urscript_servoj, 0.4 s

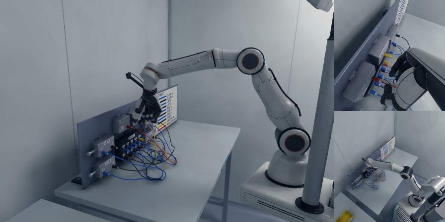R joints -25 25 79 -45 74 94, 722 229 1075, 24 38 -89, 30 -90 -31, 12, tips 24 43 154, 25 90 156, 9 61 105, -14 57 93, -31 56 83. Torso joints 517. Base. Camera -176 1068 1471, 62 -74 -26, -76 -64 1
servoj([-0.4287, 0.4428, 1.3845, -0.7911, 1.2926, 1.6436])
rq_move(233)
set_thumb([0.024, 0.043, 0.154])
set_index([0.025, 0.090, 0.156])
set_middle([0.009, 0.061, 0.105])
set_ring([-0.014, 0.057, 0.093])
set_little([-0.031, 0.056, 0.083])
set_torso([0.517])
set_base([0.000, 0.000, 0.0000])

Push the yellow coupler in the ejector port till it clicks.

servoj([-0.3687, 0.3417, 1.5201, -0.7737, 1.1667, 1.7126])
set_thumb([0.024, 0.042, 0.155])
set_middle([0.008, 0.062, 0.105])
set_ring([-0.014, 0.058, 0.093])
set_little([-0.030, 0.055, 0.084])
set_base([0.000, 0.000, 0.0003])
